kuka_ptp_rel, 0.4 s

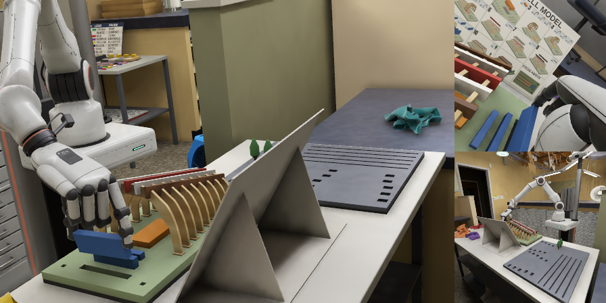R joints 45 31 99 44 45 -109, 592 -349 107, 5 0 -100, 98 17 4, 85, tips 21 -6 178, 21 136 179, 9 64 89, -14 60 80, -31 59 72. Torso joints 484. Base. Camera 1469 -928 575, -64 71 -31, 76 64 -10

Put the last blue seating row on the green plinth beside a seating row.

PTP_REL {A1 0.55, A2 2.60, A3 -0.21, A4 3.45, A5 -0.88, A6 -3.62}
GRIP(69.4)
